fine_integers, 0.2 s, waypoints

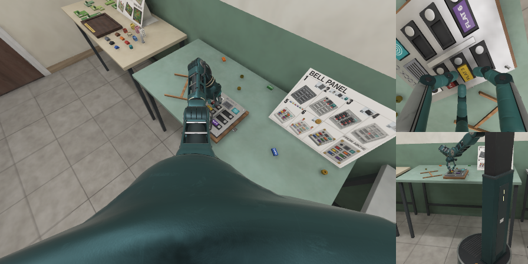R 603 -139 921, 1 -3 -100, 40 92 -3, 32, tips 0 -18 152, 29 17 154, -18 11 152. Base. Head -7 62. Camera 94 -8 1571, 47 -5 -88, -12 -99 0
60319,-13937,92055,6307,30643,-509,3181,0,-1765,15223,2932,1693,15373,-1829,1056,15189,0,0,0,-1170,10827

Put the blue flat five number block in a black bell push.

60324,-13940,92946,6303,30649,-519,3005,0,-1841,15288,3032,1693,15273,-1529,856,15189,-21,0,5,-1170,10827
